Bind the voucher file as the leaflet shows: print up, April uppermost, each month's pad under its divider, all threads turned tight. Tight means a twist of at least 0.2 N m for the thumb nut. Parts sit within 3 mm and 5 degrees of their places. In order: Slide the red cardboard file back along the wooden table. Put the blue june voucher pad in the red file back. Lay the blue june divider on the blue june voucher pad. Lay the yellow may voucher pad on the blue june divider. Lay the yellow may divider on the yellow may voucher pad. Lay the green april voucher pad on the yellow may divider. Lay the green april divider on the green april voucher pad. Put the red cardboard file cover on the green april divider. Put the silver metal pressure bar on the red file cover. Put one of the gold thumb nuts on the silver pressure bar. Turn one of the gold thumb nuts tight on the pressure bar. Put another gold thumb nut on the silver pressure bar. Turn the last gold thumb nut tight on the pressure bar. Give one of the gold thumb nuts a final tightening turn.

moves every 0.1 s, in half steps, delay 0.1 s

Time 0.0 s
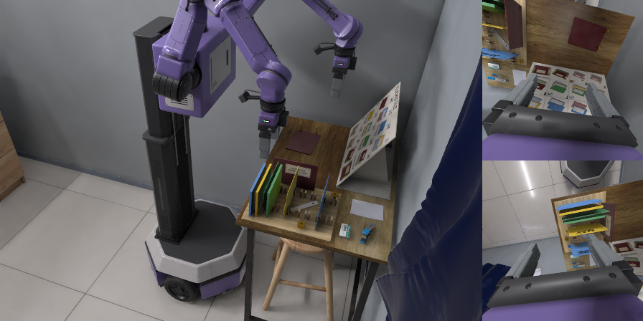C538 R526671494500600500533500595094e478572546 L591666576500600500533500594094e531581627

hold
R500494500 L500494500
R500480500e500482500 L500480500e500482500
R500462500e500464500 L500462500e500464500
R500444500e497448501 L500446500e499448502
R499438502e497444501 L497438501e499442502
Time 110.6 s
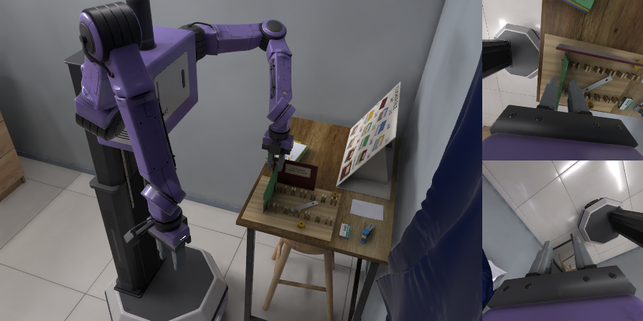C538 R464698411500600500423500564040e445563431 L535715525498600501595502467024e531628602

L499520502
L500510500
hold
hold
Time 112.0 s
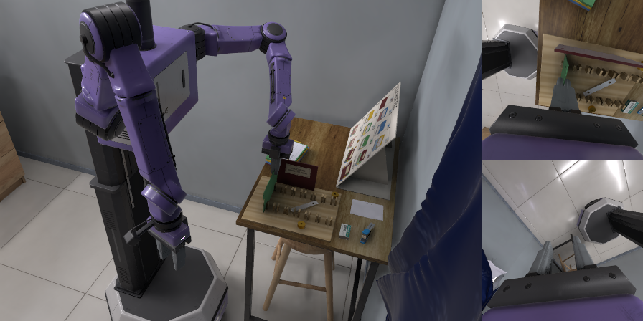C538 R465698411500600500423500564040e445563431 L535718525498600501594502467001e532629601

L500398500
L498372499e490440524
L496360503500498504500e485436528
L492374516497492519500e478454541
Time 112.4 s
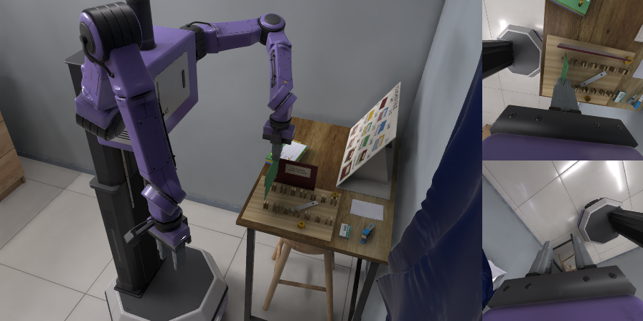C538 R465698411500600500423500564040e445563431 L535702525498600500594502467001e531623604

L484404530494484537500
L477452544488476557500
L475494552481470569500
L475520552472466574500
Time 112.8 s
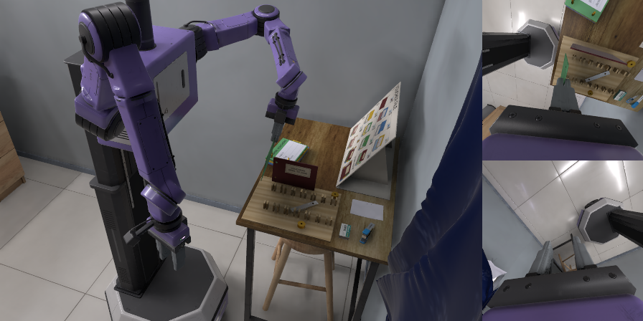C538 R464698411500600500423500564040e445563431 L533688530478598495595520475001e527617611

L476528549464462572500
L480528542457456568500
L484524539456454562500
L491522534452450556500
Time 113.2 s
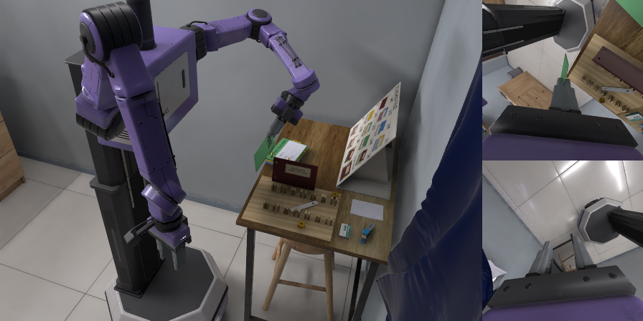C538 R465698411500600500423500564040e445563431 L529692537449582474586549485001e520624623

L497520532449446550500
L504518531447442544500
L508518532447438540500
L513516532448436534500
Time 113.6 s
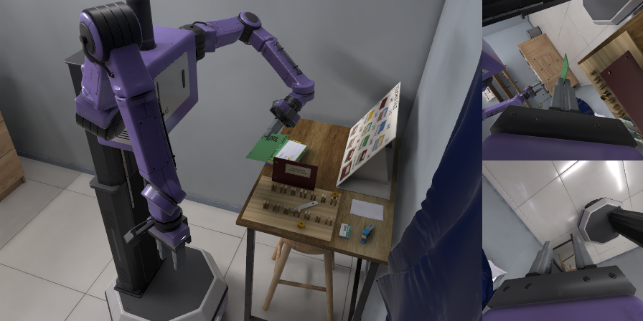C538 R465698411500600500423500564040e445563431 L528695543442548434569572491001e510630633

L518518534450432530500
L522520536453430529500
L526522541454428528500
L527526544456426527500
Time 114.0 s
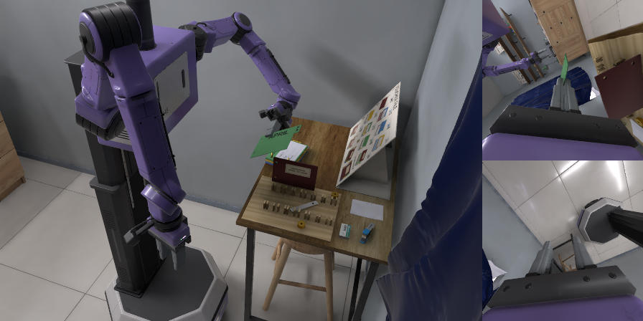C538 R464698411500600500423500564040e445563431 L531698548466517407558581494001e501633639

L528530549459422526500
L529534552464420526500
L529538556467420528500
L527544560471420530500
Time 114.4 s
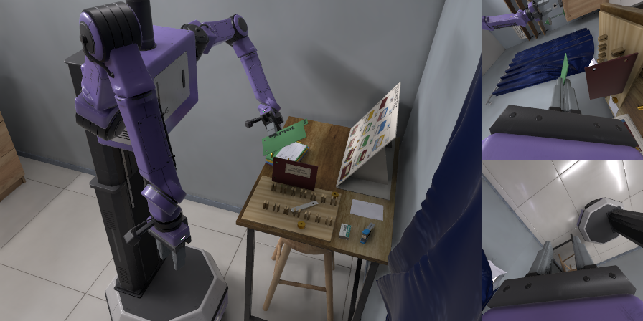C538 R465698411500600500423500564040e445563431 L535703555507493400547588497001e498636640

L524550562474420532500
L520556565479420536500
L515560565482420538500e494536494
L508564561483424541500e491536495
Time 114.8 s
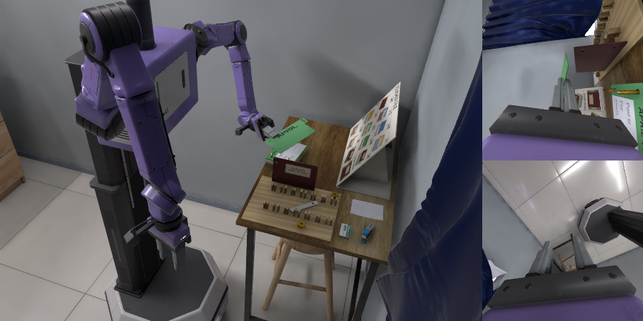C538 R465698411500600500423500564040e445563431 L539711566551485415531595502001e497640640

L503566558485430542500e494532494
L501566550487442538500
L499562540489452533500
L499556524492468523500
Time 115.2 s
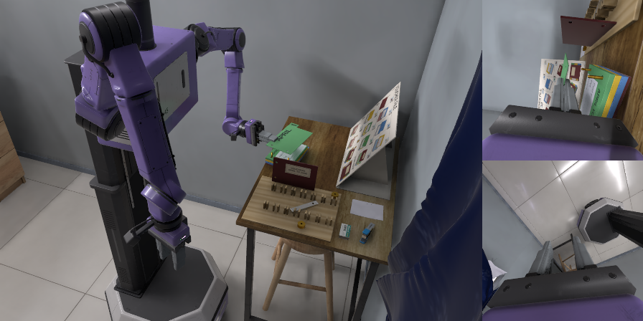C538 R464698411500600500423500564040e445563431 L540721575580495441508600502001e496645639

L498548512
L498532504
hold
hold
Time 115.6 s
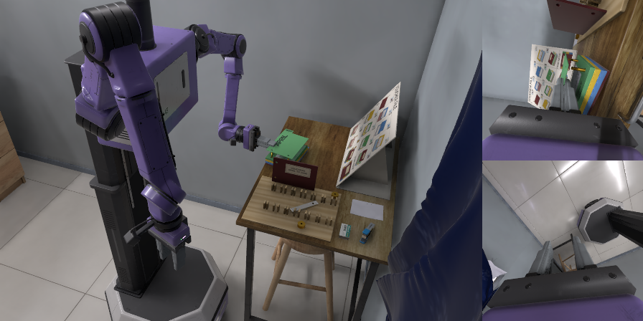C538 R465698411500600500423500564040e445563431 L540729578586500450500600500001e497650636

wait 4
L501500498
L501502498
L501504498
L501508498
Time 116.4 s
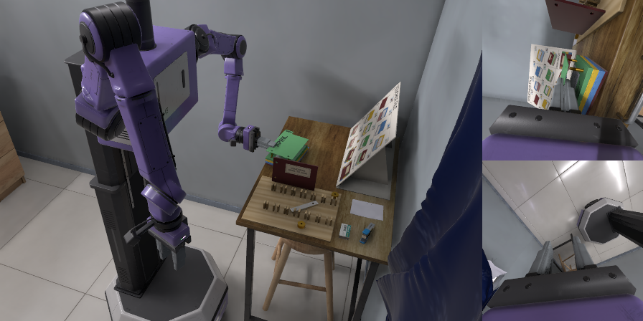C538 R464698411500600500423500564040e445563431 L540729577586500450500600500001e497651636

L501510498
L500512500
L500512500
L498512499
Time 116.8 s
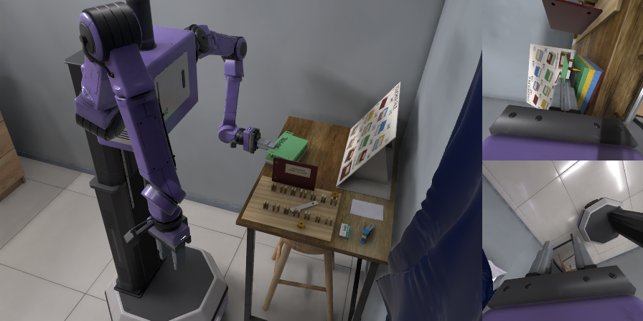C538 R465698411500600500423500564040e445563431 L540731577586500450500600500001e498652635

L498510499
hold
L500504500
hold
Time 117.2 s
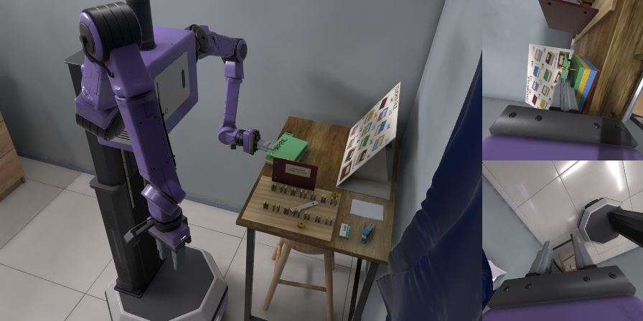C538 R465698411500600500423500564040e445563431 L540732577586500450500600500001e498654634

hold
hold
L500500500500500500510
L500500500500500500509
hold
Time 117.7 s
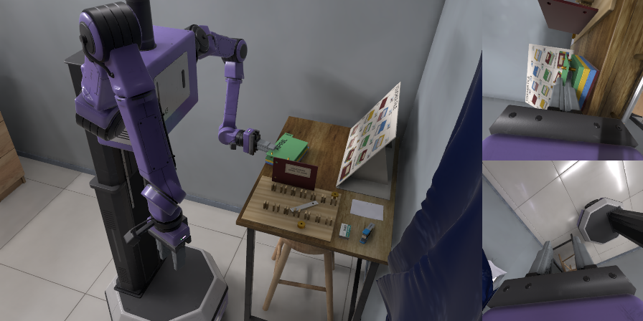C538 R465698411500600500423500564040e445563431 L540733577586500450500600500011e498654634

hold
L498498504
L491498518
L481498535
L468492548
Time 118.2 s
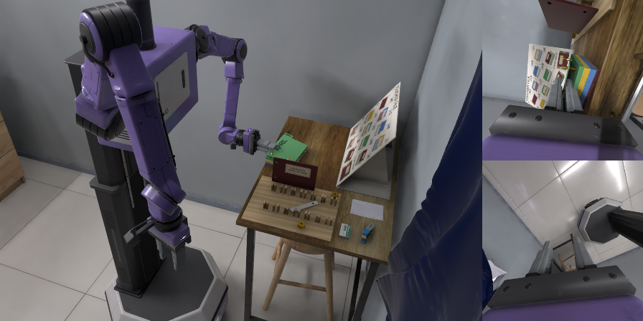C538 R465698411500600500423500564040e445563431 L540733577586500450500600500009e498654635

L458484553
L462472541
L473468526
L485474512
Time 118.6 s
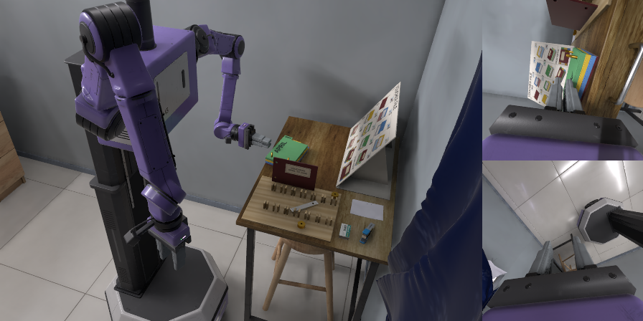C538 R465698411500600500423500564040e445563431 L535731585586500450500600500009e495650638

L494484503
hold
hold
hold
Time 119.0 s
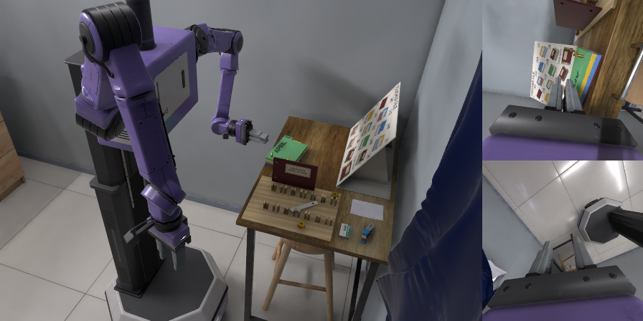C538 R464698411500600500423500564040e445563431 L532727587586500450500600500009e494647639

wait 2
L499494488494506503517
L501486473485516508500
L502474454473528513500
L501464437464540517500
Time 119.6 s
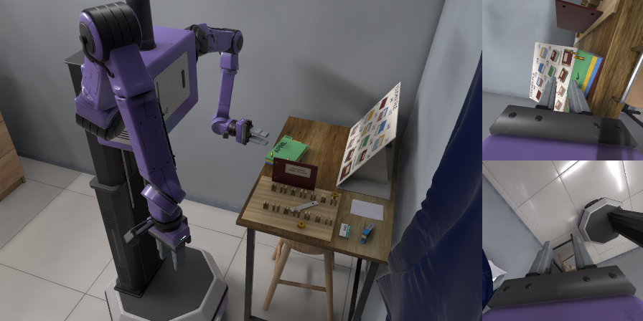C538 R465698411500600500423500564040e445563431 L532726585585500447498600497026e494647640

L499454420455552521500
L496446410451562524500
L492442405453570525500
L487440405460578524500
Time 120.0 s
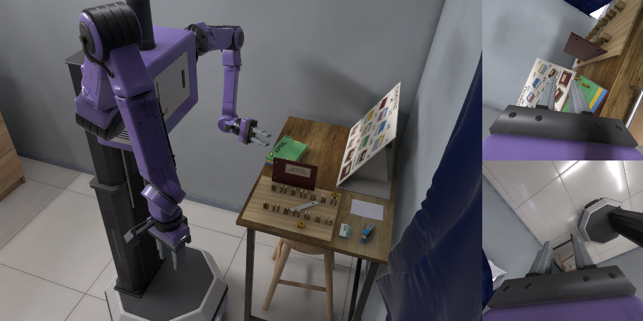C538 R464698411500600500423500564040e445563431 L533721576572495431487597479026e495644640

L483440407468584522500
L479442412476588519500
L475448419487590516500
L472452424499592511500
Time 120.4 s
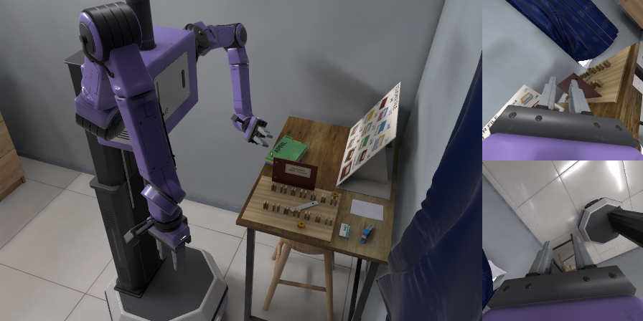C538 R464698411500600500423500564040e445563431 L530710559534483408460587470026e498642639

L470460432511592506500e533494481
L471466439520590501500
L473476449530586495500
L480484457539582487500
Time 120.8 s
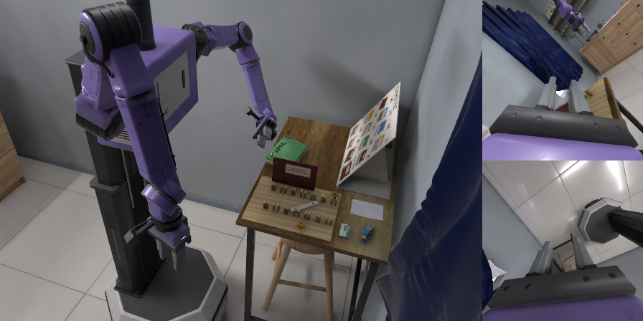C538 R465698411500600500423500564040e445563431 L525703547486485402446584495026e503641636

L486494466548576478500
L493500474553570472500
L501508480560562464500
L510512485563554459500
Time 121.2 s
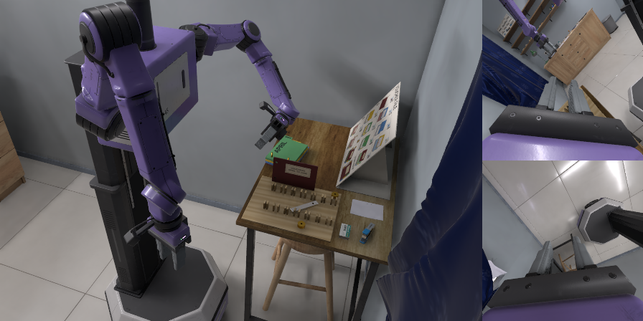C538 R465698411500600500423500564040e445563431 L522701541446510417461585536026e510638631

L522516489565544451500
L532518492563536445500e537456465
L543518496564528439500e529456470
L551518498561522435500e531452467
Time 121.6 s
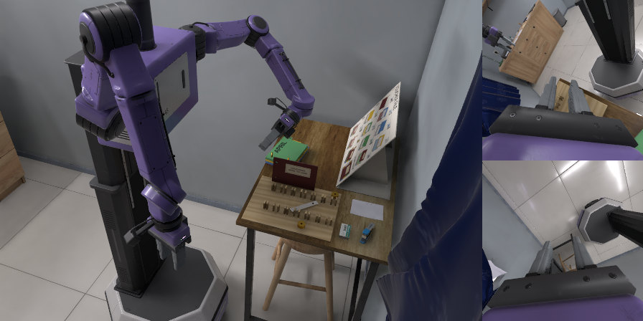C538 R465698411500600500423500564040e445563431 L524703539433545441490574567026e517631625

L559514500560514430500
L564510498555508427500
L567504497549504424500
L567500497544500426500
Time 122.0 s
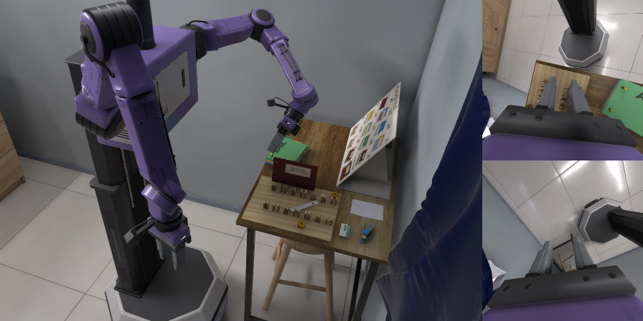C538 R465698411500600500423500564040e446563431 L533706538455585473524540588026e522623620

L562500499537498434500
L553506499530498443500e519470460
L537518499521500461500e517486464
L521528500512500477500e513502475
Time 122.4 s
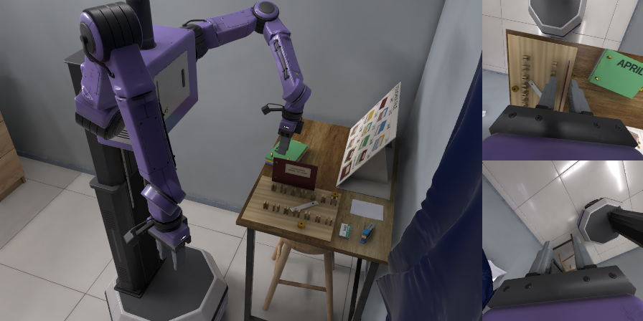C538 R464698411500600500423500564040e446563431 L542706538486599492533512594026e526615613

L509526500e509504482
hold
hold
hold
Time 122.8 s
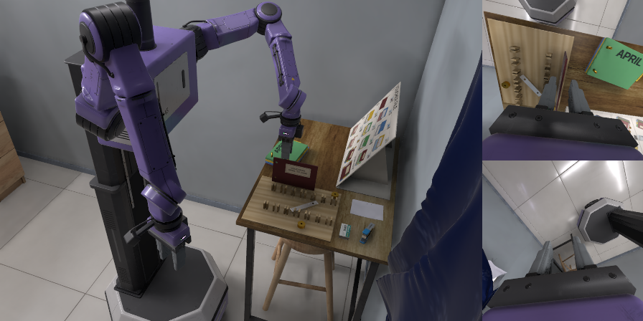C538 R465698411500600500423500564040e445563431 L546710538500600499533501594026e527615609

hold
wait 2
L500512500
L498524499500498500500
L498536499
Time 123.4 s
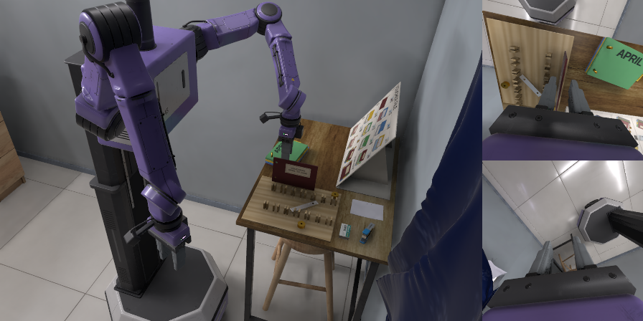C538 R465698411500600500423500564040e445563431 L546711538500600499533501594026e528615609

L498542499
L500538500
L500530500
L500518500
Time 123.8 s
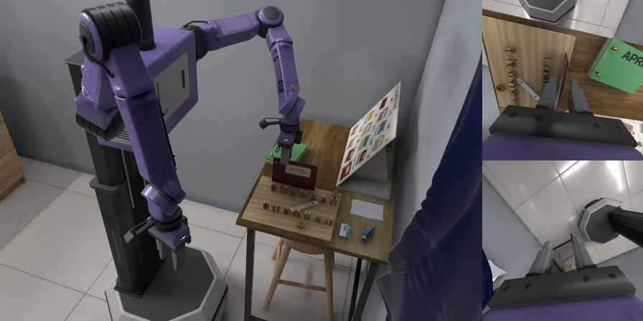C538 R465698411500600500423500564040e445563431 L546717538500600500533500595026e529617607

hold
hold
hold
hold
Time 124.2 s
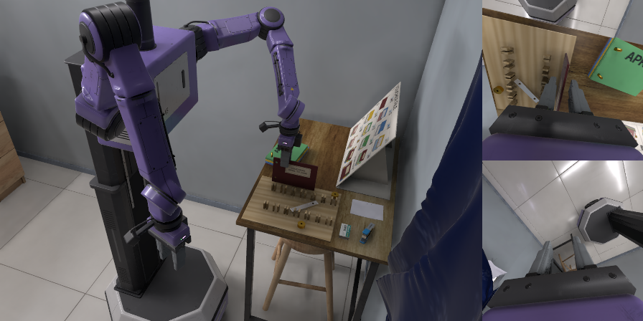C538 R465698411500600500423500564040e445563431 L546719538500600500533500595026e529618606

L500500500500500500473
hold
hold
hold
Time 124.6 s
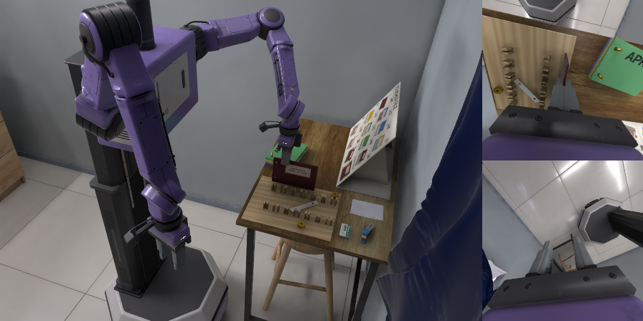C538 R464698411500600500423500564040e445563431 L546719538500600500533500595003e529618606

L500500500
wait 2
L500480500e495494509
L499458502499500502500e490488519
L494430508494500511500e478482541
L486414518488500523500
L472426531476500541500
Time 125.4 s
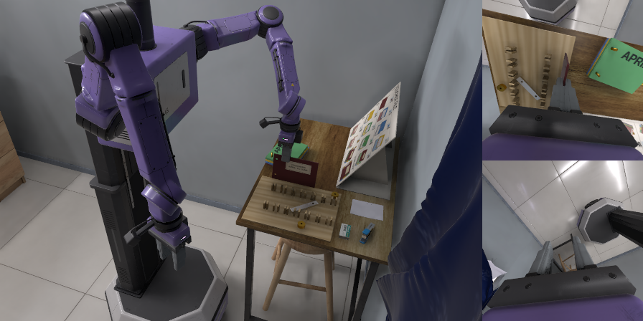C538 R465698411500600500423500564040e445563431 L546714538499600499533502595003e528617609

L461450543463498557500
L458470546448496563500
L461480543435492558500
L468484535426486547500
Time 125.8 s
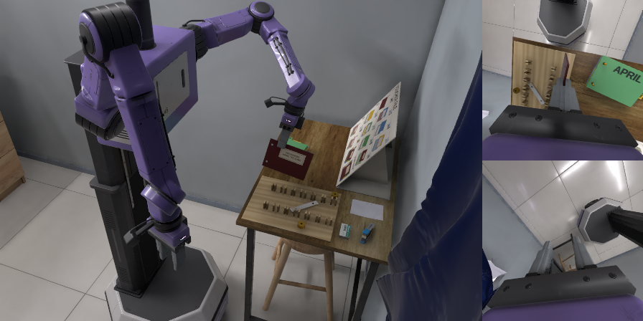C538 R464698411500600500423500564040e446563431 L541705543477596486530521593003e520618622

L473486529420480537500
L481488526417472524500
L489490526417464515500
L497494528419456503500
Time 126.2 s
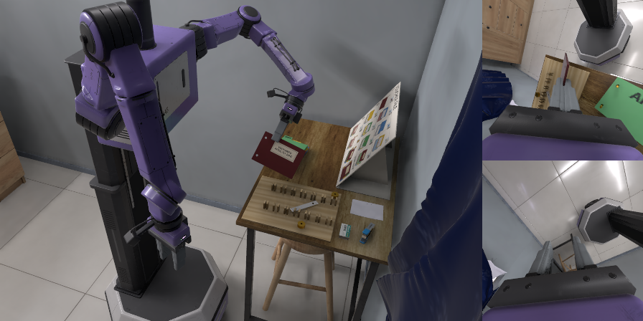C538 R465698411500600500423500564040e446563431 L536702548456574448513562577003e508626634

L503498529424450494500
L510504532430444488500
L514508534436438484500
L515514540442432481500
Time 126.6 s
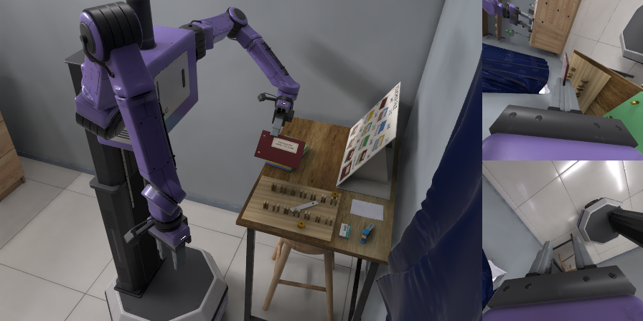C538 R465697411500600500423500564040e446563431 L535701553475537410496592539003e496630642

L518522543450426478500
L519530549459420478500
L518540555469416481500
L517550559477412483500
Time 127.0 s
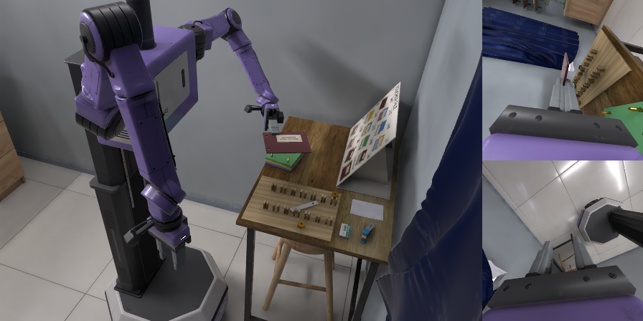C538 R465698411500600500423500564040e446563431 L537703558509511401496599510003e492631644

L515560562486408488500e537540477
L509570564496410495500
L503578563502414501500
L498578555504426505500
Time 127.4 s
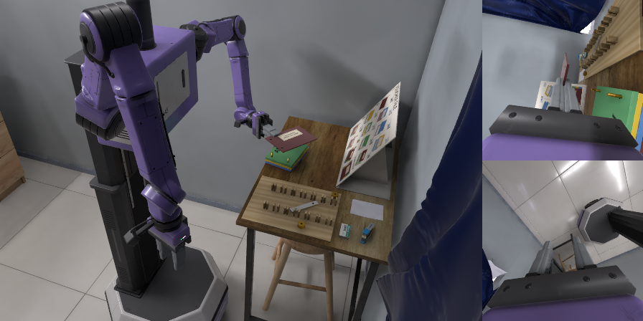C538 R465698411500600500423500564040e445563431 L540712569560495420503600496003e497636641

L494576545505440507500
L495566527503460506500
L496552512503476504500
L498534504
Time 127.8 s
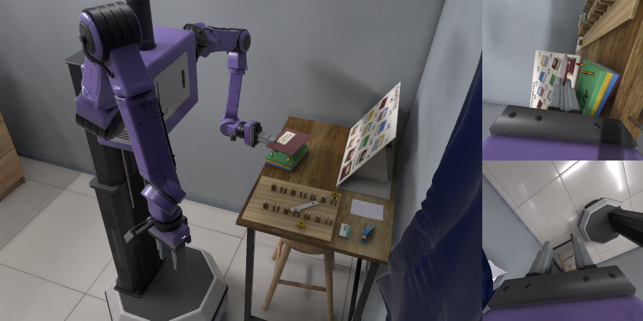C538 R465698411500600500423500564040e445563431 L540725577584499446501600500003e501646635

hold
L499506497
L499500497
hold
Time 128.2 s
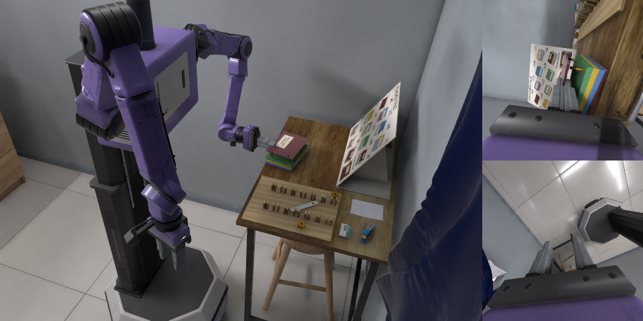C538 R465698411500600500423500564040e445563431 L540729578587500450500600501003e502650633

hold
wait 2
L501500498498500499500
L501504498
L501508498497500501500
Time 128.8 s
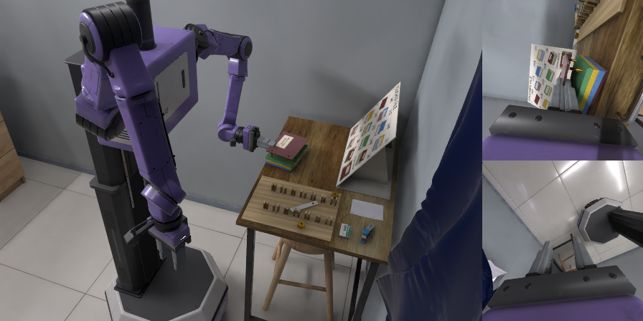C538 R465698411500600500423500564040e445563431 L540729577587500450500600500003e502650633

L500512500
L500514500
L500512500
hold
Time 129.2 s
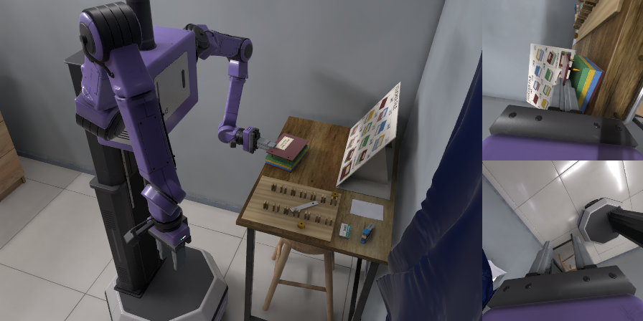C538 R465698411500600500423500564040e445563431 L540731577587499450500600499003e503652632

L500504500
hold
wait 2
L500500500500500500510
L500500500500500500508
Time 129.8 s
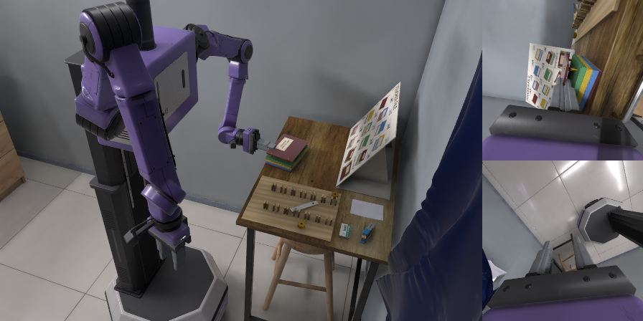C538 R465698411500600500423500564040e445563431 L540732577587500450500600499003e503653631

hold
hold
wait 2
L495500509
L488500523
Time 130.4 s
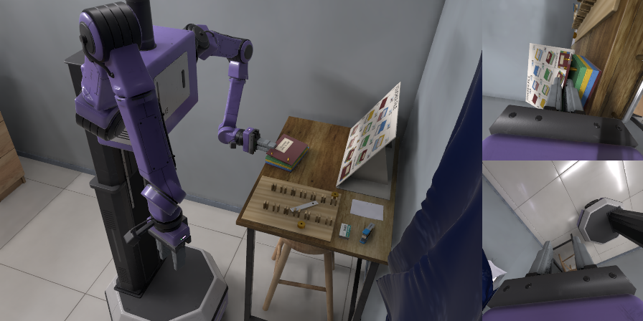C538 R465698411500600500423500564040e445563431 L540732577587500450500600499011e503653631

L475496539
L462490550
L460482546
L467474532
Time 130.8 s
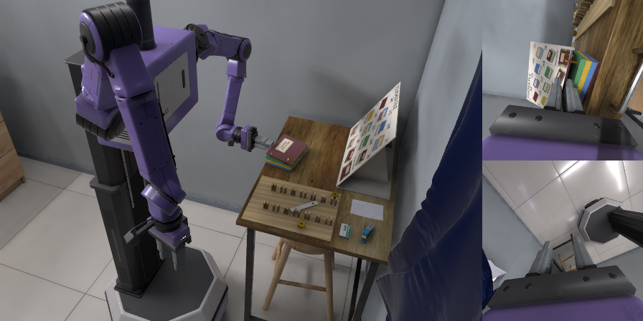C538 R465698411500600500423500564040e445563431 L537731582587500450499600499011e501651633

L479474518
L489482508
hold
hold
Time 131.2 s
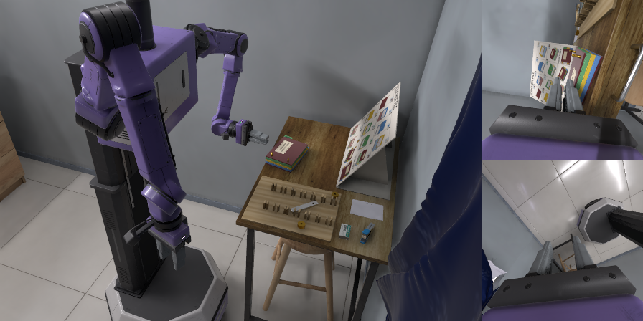C538 R464698411500600500423500564040e445563431 L533728586587500450499600499011e498648637

hold
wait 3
B500500502
B500500509
B500500520
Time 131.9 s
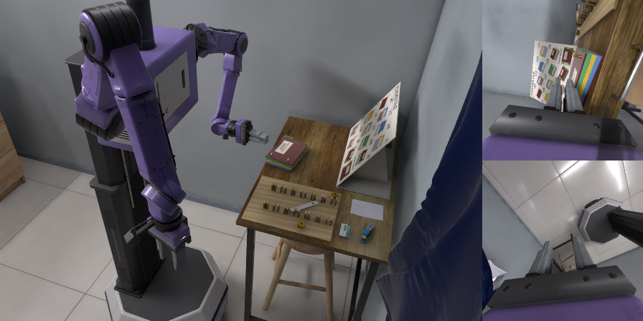C538 R465698411500600500423500564040e445563431 L532727587587500450500600499011e498648637

B500500531
L499500502 B500500541
R502500501 B500500550
R502500501 B500500557
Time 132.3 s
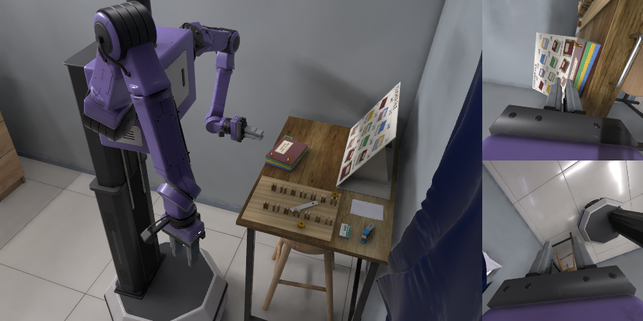C538 R474698414500600500418500557040e453563433 L527727595591500458500600499011e488648643

R502500501 L499500502 B500500564
B500500570
L499500502 B500500575
B500500578
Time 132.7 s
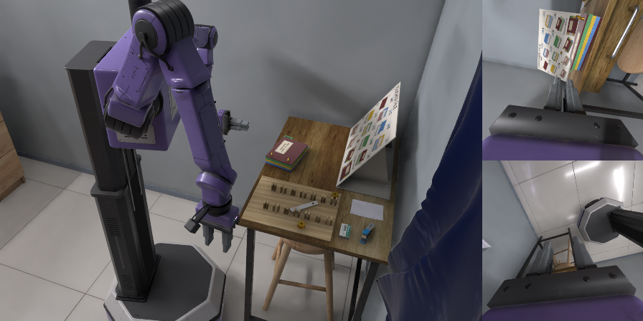C538 R494698425500600500409500541040e470563440 L511727613597500476500600499011e465648652

B500500580
B500500581
R500500500 B500500580
B500500577
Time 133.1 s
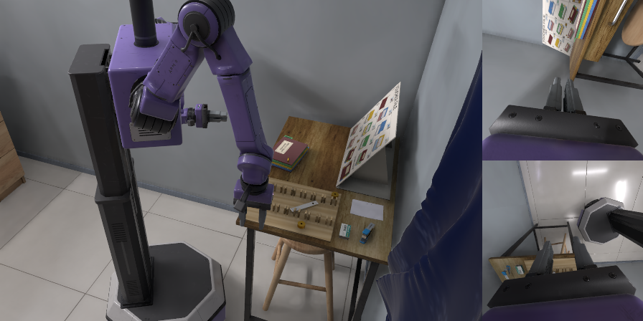C538 R514698442500600500402500521040e489563453 L491727629600500496500600499011e434647658

B500500573
B500500569
B500500563
B500500555
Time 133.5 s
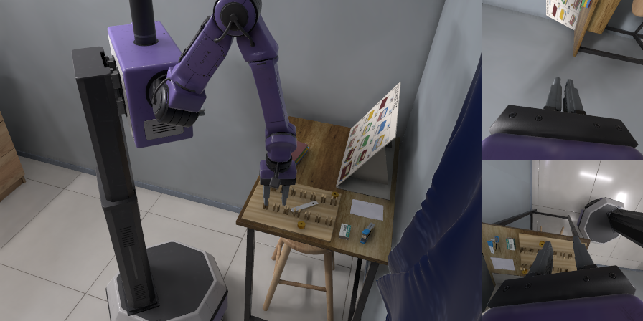C538 R532698467500600500400500495040e504563469 L463727642598500521500600499011e404647656

B500500546
B500500537
R499500497 B501500527
L503498499 B501500517
